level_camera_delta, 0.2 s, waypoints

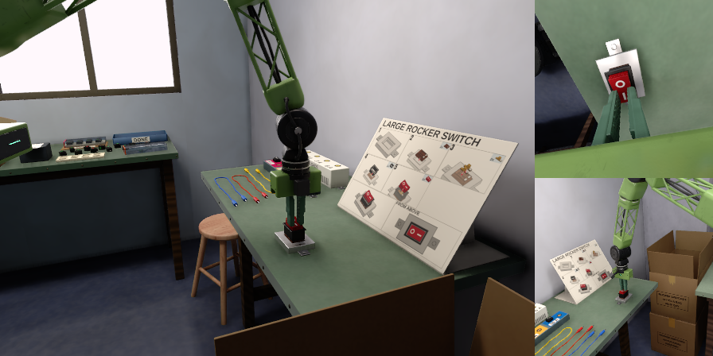R 59 371 799, 0 100 1, 94 0 33, 13. Base. Camera 422, -1 30 96, 100 2 0

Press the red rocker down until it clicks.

R500498500499500500501 B500500500
